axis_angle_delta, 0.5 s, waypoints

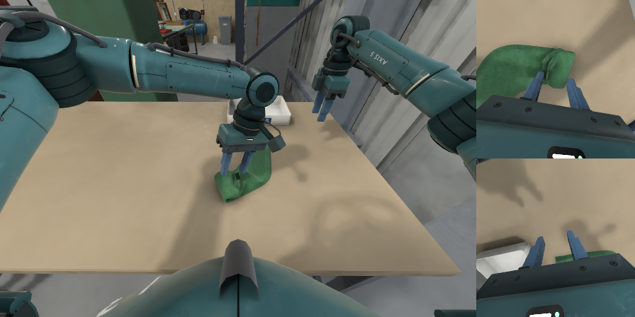R 601 -259 120, 0 1 -100, -100 3 0, 44. L 408 11 61, -12 24 -96, -42 87 27, 46. Base. Head 0 43. Camera 112 0 377, 73 0 -68, 0 -100 0

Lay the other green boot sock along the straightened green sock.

right position: 0.0 0.0 0.0
left position: -0.6 1.4 1.5; rotation: -0.90 -0.44 0.02 14.8; gripper: 6.0
base: 0.0 0.0 0.0
head: -0.1 0.0
